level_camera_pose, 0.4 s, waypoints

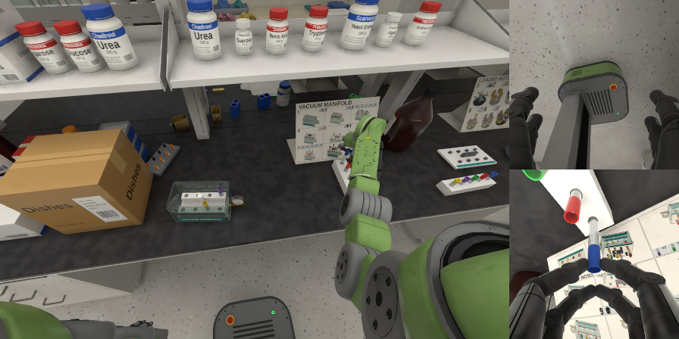R 437 633 636, 21 84 51, -92 0 38, 10, tips 18 -12 146, 18 13 146, -18 7 146, -18 -4 146. L -441 988 -73, 29 96 -3, 12 0 99, 126, tips 18 74 147, 18 -74 147, -18 -74 147, -18 74 147. Base. Head -8 51. Camera 1683, 0 78 62, 100 0 0
R609658409521584551408500538010t500500500i500500500m500500500r500500500 L390747232529596497512500599126t500500500i500500500m500500500r500500500 B500500500 E500500

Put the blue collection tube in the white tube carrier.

R576643396520584551407500537000t500510496i500485494m500485493r500514493
